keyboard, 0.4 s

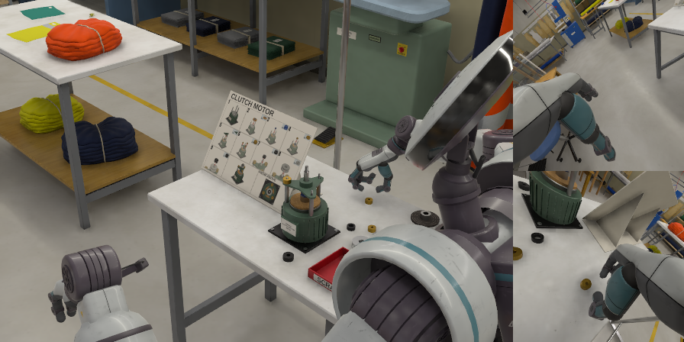R 375 1136 1858, 1 100 0, -98 1 20, 21, tips 24 29 133, 25 88 135, 9 54 92. L -349 922 982, 0 100 0, 69 0 -73, 119, tips 21 13 152, 30 -130 154, 6 -130 154. Base. Camera 1924, 0 49 87, 100 0 0

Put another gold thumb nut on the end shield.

R> a4 f20 s20
